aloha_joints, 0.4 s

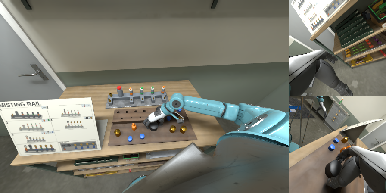R joints 10 61 -31 118 73 -53 -35, 340 -236 886, 0 0 -100, 39 92 0, 64, tips 15 7 124, 24 86 125, 7 86 125. L joints -58 34 11 111 23 -15 13, 150 400 754, 0 0 -100, -100 0 0, 96, tips 15 12 123, 21 -106 124, 4 -106 125. Torso joints 382. Base. Head -30 46. Camera 115 -40 1440, 61 -35 -71, -50 -87 0
[-1.009, 0.595, 0.189, 1.941, 0.400, -0.258, 0.226, 1.00, 0.015, 0.012, 0.123, 0.021, -0.106, 0.124, 0.004, -0.106, 0.125, 0.172, 1.059, -0.545, 2.064, 1.274, -0.921, -0.612, 0.67, 0.015, 0.007, 0.124, 0.024, 0.086, 0.125, 0.007, 0.086, 0.125, 0.382, 0.000, 0.000, 0.000, -0.520, 0.794]

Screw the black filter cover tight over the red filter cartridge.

[-1.009, 0.595, 0.189, 1.941, 0.400, -0.258, 0.226, 1.00, 0.015, 0.012, 0.123, 0.021, -0.106, 0.124, 0.004, -0.106, 0.125, 0.172, 1.059, -0.544, 2.065, 1.274, -0.921, -0.612, 0.51, 0.015, 0.015, 0.124, 0.024, 0.078, 0.125, 0.007, 0.078, 0.125, 0.382, 0.000, 0.000, 0.000, -0.520, 0.794]
